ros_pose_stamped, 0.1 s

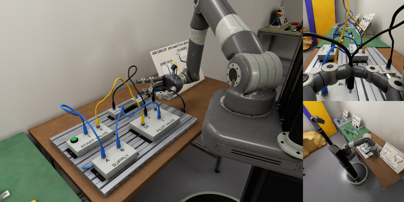R 439 -153 151, 45 89 -8, 89 -45 0, 0, tips 0 -15 159, 30 103 173, 0 5 162, -30 94 176. Base. Camera 118 617 590, 34 -80 -50, -92 -39 -1
pose: {position: {x: 0.4387, y: -0.1526, z: 0.1511}, orientation: {x: -0.625, y: -0.384, z: -0.578, w: 0.357}}
gripper: {position: 0.0000}
thumb: {thumb_x: 0.0000, thumb_y: -0.0147, thumb_z: 0.1590}
index: {index_x: 0.0303, index_y: 0.1029, index_z: 0.1734}
middle: {middle_x: 0.0000, middle_y: 0.0051, middle_z: 0.1618}
ring: {ring_x: -0.0303, ring_y: 0.0944, ring_z: 0.1763}
base: {forward: 0.0000, left: 0.0000, turn_left: 0.000}

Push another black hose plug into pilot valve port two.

pose: {position: {x: 0.4334, y: -0.1629, z: 0.1411}, orientation: {x: -0.625, y: -0.383, z: -0.578, w: 0.357}}
thumb: {thumb_x: 0.0000, thumb_y: 0.0021, thumb_z: 0.1478}
index: {index_x: 0.0303, index_y: 0.1079, index_z: 0.1700}
middle: {middle_x: 0.0000, middle_y: -0.0197, middle_z: 0.1432}
base: {forward: 0.0001, left: 0.0000, turn_left: 0.000}
